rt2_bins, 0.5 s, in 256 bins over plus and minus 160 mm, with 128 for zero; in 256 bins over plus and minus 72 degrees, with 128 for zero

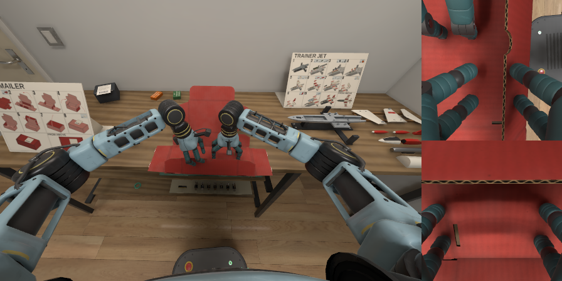R 498 -98 836, 0 0 -100, 10 99 0, 90, tips 19 -53 131, 19 54 131, -19 54 131, -19 -53 131. L 466 22 873, -7 -31 -95, -99 10 4, 30, tips 19 25 131, 19 -21 130, -19 -22 130, -19 31 131. Base. Head -4 48. Camera 128 -5 1341, 67 -4 -74, -7 -100 0

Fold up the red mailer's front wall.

0 128 128 128 128 128 128 52 128 128 128 128 128 128 128 127 128 128 128 128 92 132 142 134 110 123 142 128 134 128 128 119 128 128 119 128 128 136 129 128 128 128 128 128
